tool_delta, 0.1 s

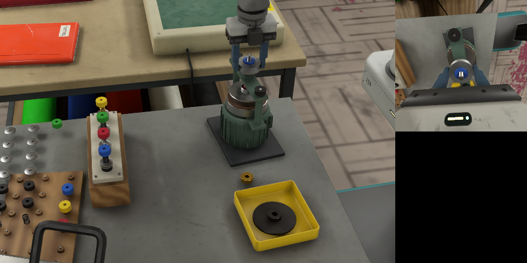R 121 783 1200, 0 100 0, 98 0 20, 55. Base. Camera 1020, 0 64 77, 100 0 0

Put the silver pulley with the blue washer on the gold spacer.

R500500500500500500515
